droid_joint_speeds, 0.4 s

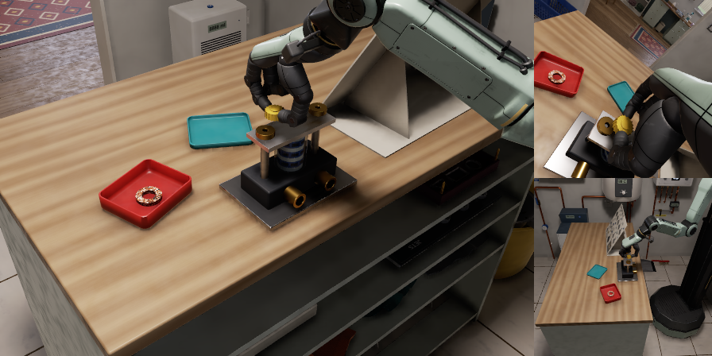R joints -10 9 105 -15 -80 24, 625 65 160, 1 1 -100, 96 -26 0, 11, tips 22 35 129, 24 76 131, 8 54 75, -13 51 67. Torso joints 834. Camera 208 685 628, 45 -64 -62, -81 -58 2

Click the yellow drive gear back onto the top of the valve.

[0.20, -0.09, 0.03, 0.11, 0.10, -0.17, 1.00, 0.000, 0.000, 0.000, 0.000, 0.000, 0.000, 0.000, 0.000, 0.000, 0.000, 0.000, 0.000, 0.000]
